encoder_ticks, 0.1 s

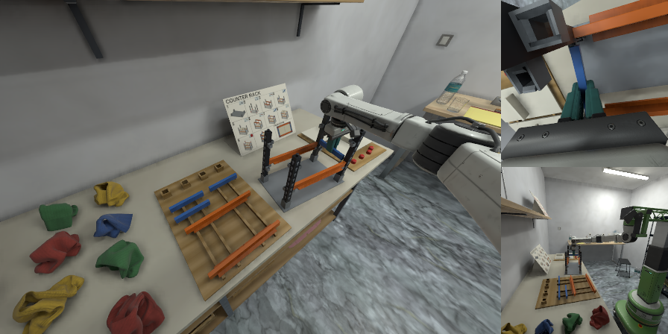R joints 72 77 -88 61 72 -86 2, 780 -510 139, -2 -9 -100, 20 98 -10, 11. Torso joints 488. Base. Head -37 43. Camera 508 145 595, 58 -44 -68, -60 -80 0
2864,2928,1046,2747,2871,1072,2069,11,488,0,0,2048,1625,2537

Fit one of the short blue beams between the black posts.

2865,2927,1045,2734,2872,1079,2029,0,488,0,0,2048,1624,2535
